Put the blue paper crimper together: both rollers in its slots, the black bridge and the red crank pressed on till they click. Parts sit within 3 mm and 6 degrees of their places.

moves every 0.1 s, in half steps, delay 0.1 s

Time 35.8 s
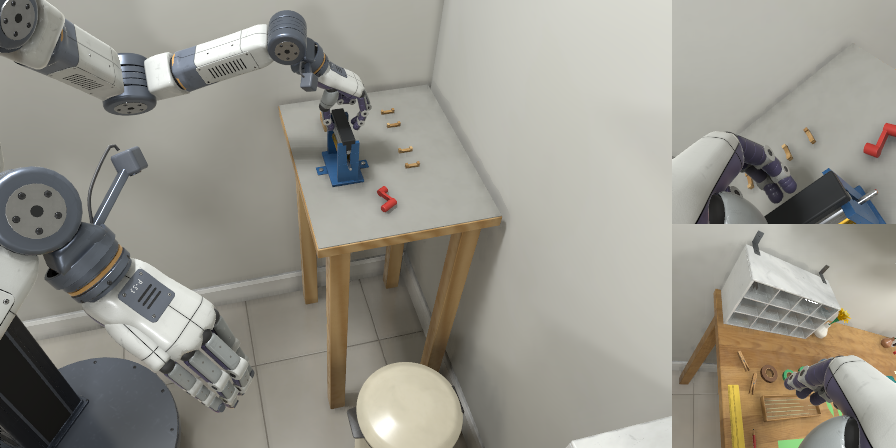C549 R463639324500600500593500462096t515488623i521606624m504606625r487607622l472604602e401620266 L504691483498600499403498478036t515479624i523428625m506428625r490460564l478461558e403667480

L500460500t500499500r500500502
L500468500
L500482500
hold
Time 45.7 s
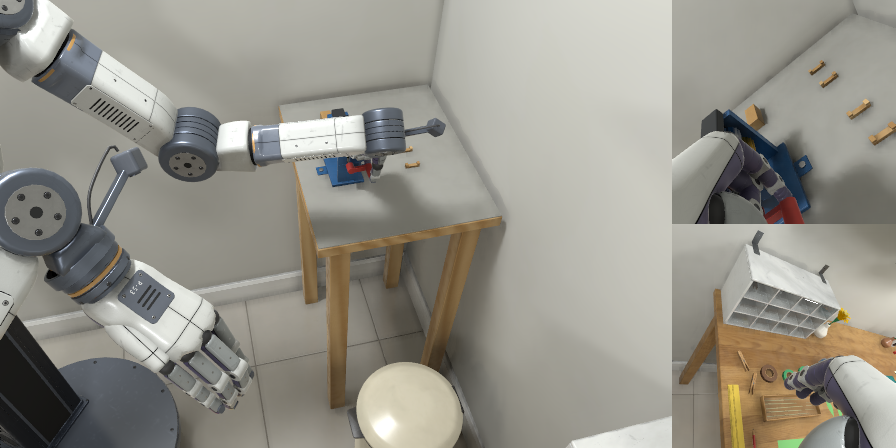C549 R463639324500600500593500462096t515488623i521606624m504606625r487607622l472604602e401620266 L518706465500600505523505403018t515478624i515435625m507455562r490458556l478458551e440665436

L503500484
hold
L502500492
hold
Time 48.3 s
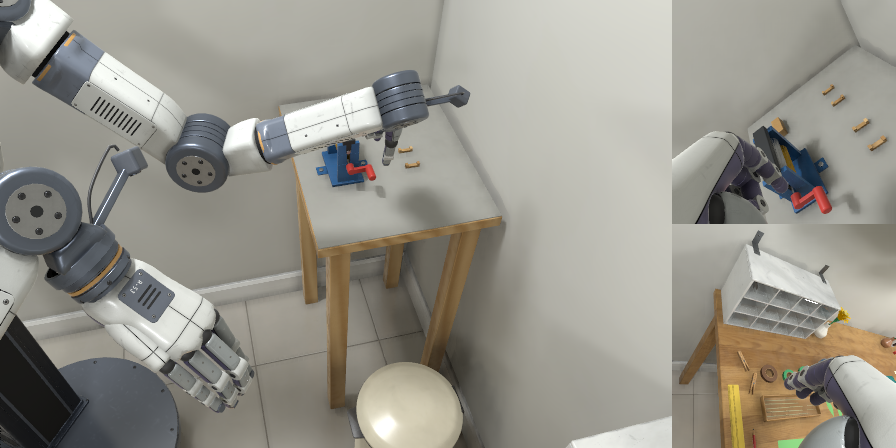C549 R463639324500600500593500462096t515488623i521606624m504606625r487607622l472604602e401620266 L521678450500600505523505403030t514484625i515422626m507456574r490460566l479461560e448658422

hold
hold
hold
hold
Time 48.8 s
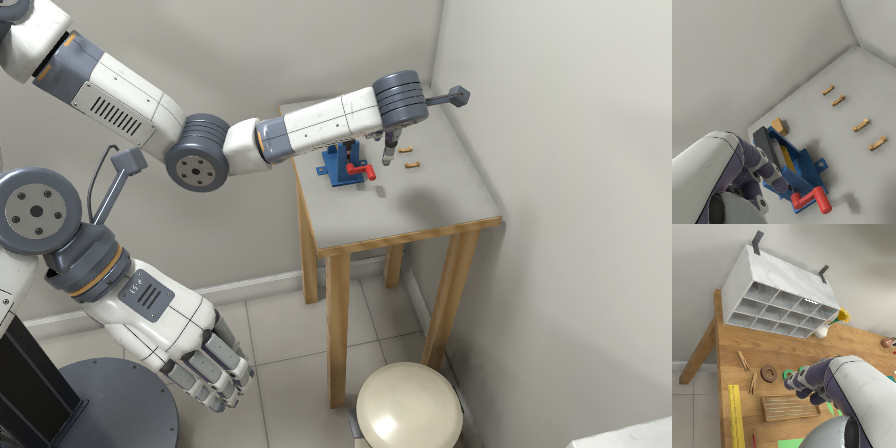C549 R463639324500600500593500462096t515488623i521606624m504606625r487607622l472604602e401620266 L521678450500600505523505403030t514484625i515422626m507456574r490460566l479461560e448658422

done
